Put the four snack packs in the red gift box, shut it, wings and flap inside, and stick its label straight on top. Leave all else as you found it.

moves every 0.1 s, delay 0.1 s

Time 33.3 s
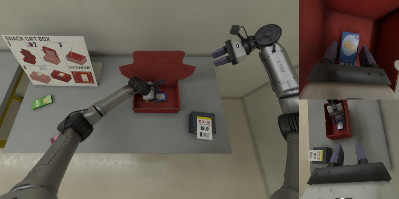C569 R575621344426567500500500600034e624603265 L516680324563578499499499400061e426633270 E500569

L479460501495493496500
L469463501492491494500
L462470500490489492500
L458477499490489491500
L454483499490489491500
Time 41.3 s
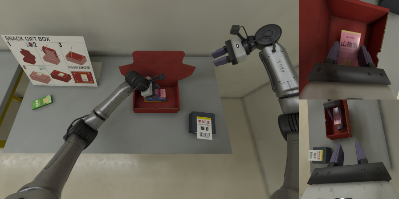C569 R575621344426567500500500600034e624603265 L515671324560580500500500400051e433640264 E500569

L500517500500500500500
L499510500500500500516
hold
L500500500
hold
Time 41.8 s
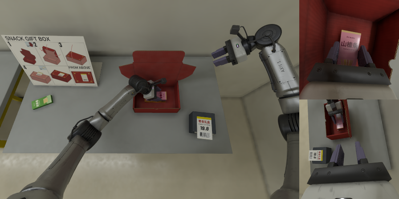C569 R575621344426567500500500600034e624603265 L516678324560580500499500400051e434641263 E500569

hold
hold
hold
hold
hold
L499482499499499500500
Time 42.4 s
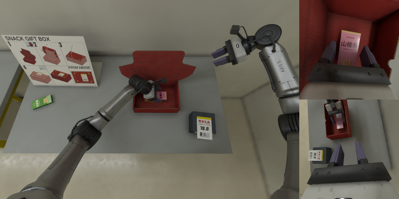C569 R575621344426567500500500600034e624603265 L516677324560580500500500400067e434641263 E500569

L497463498498498499514e493496504
L494453497496497498500e491495504
L490450495493495497500e488494504
L486449494491492496500e486494504
L482450495490490496500e485494503
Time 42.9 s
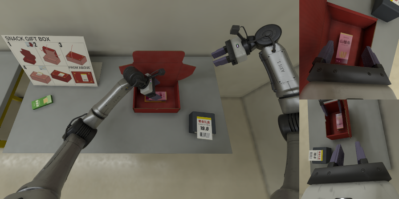C569 R575621344426567500500500600034e624603265 L512653322564577498508490401081e428638265 E500569

L478455497488488497500e486494503
L476459500488486497500
L475465503488486498500
L474469505489486499500
L474474508490485499500
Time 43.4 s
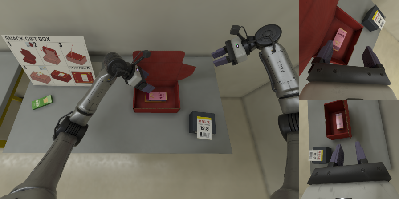C569 R575621344426567500500500600034e624603265 L498631323568574499532469410081e421634267 E500569

L475478509490484500500
L475481511491484501500
L476484512492484501500e492494503
L475487513492484501500e493495502
L475489513492484501500
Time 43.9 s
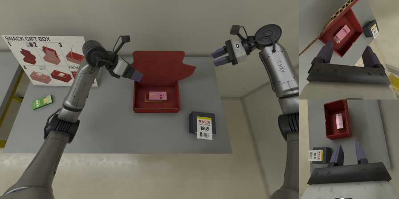C569 R575621344426567500500500600034e624603265 L484621329566575507557456431081e415631269 E500569

L475490515492483502500
L475492515493483502500
L475494515494483502500
L475496514494483502500
L474497515494483502500
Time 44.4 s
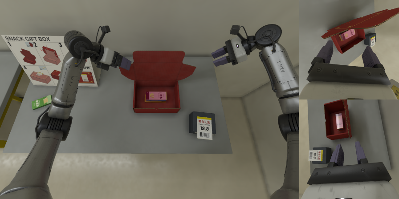C569 R575621344426567500500500600034e624603265 L470617337559579517577451460081e409627270 E500569

L474499515494483502500
L473500515494483502500e495496501
L473501514494483502500
L473503513494482502500
L472503513495482502500
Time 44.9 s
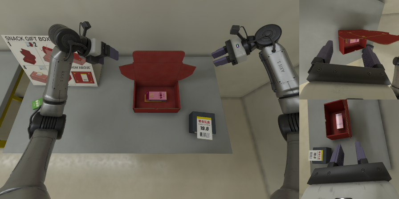C569 R575621344426567500500500600034e624603265 L455617345549583526587451493081e405624270 E500569

L472504512495483503500
L471506512495483503500
L471507511495483503500
L471508510495482503500
L470509509495482503500e495499498
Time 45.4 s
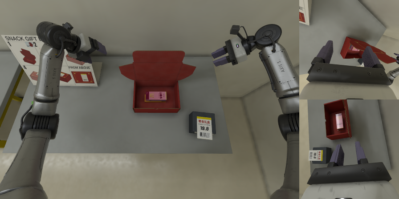C569 R575621344426567500500500600034e624603265 L439621351535588532586456527081e401622269 E500569

L469510508495483503500e496499498
L469511506495483504500
L469511506496482504500
L468513505496482504500
L468514503496483504500e488495496
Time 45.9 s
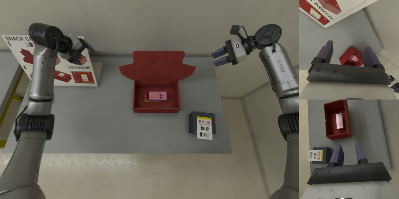C569 R575621344426567500500500600034e624603265 L420628355517593532572466561081e398620268 E500569

L468514501496483505500e485492495
L466514500496483505500e487493496
L467515499496483505500e489495496
L468516498496483505500e487493495
L467517496496483506500e487492495
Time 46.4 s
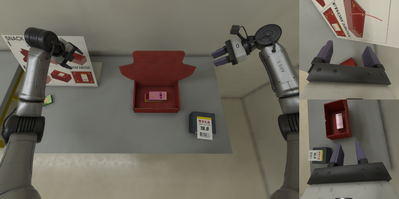C569 R575621344426567500500500600034e624603265 L402636354498596527550478583081e390617265 E500569

L466517495496483506500
L466518493496483506500e489494495
L466518491496483507500e488493494
L466517489496484508500e490494494
L467518488496484508500e489493494
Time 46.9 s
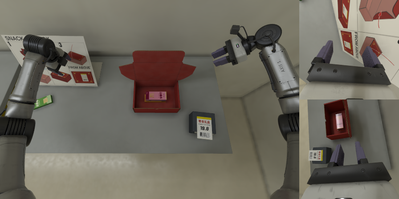C569 R575621344426567500500500600034e624603265 L385645350480596517526488596081e385614262 E500569

L467518486496484508500e491494495
L466517485496484509500e492495494
L467518483496485509500e491494495
L467518481497485510500e492497494
L467517480497485510500e492495494
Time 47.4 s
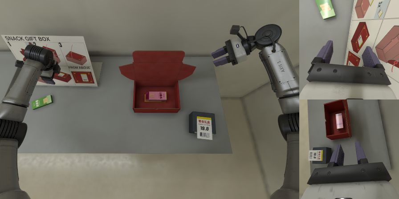C569 R575621344426567500500500600034e624603265 L366655341461592502497497600081e380611259 E500569

L467517478496486511500e493494495
L467515476496486511500e493494496
L469515475496486512500e494495496
L469514473496487512500e493495496
L470513473496488512500e495497496
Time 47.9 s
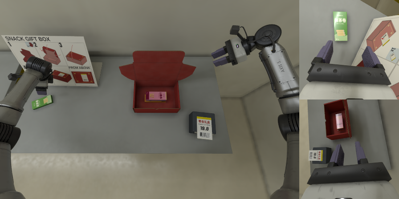C569 R575621344426567500500500600034e624603265 L349664328444581482471501596081e376608257 E500569

L474511476497490511500e496497497
L481508481497492509500e498498499
L490504490498495505500e500498500
L497501497
L500500500
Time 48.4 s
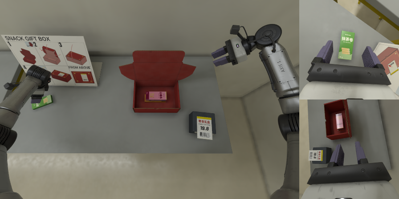C569 R575621344426567500500500600034e624603265 L340668320437572471459500591081e375607256 E500569

hold
L499502499
L494510496
L488519492500501500500
L486525491
L488527493
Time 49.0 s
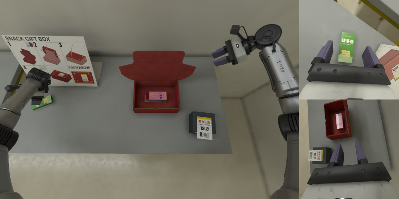C569 R575621344426567500500500600034e624603265 L335675317436572472460500592081e376609256 E500569

L493526496
L497523498500501500467
L499515499
L500507499
L500502500
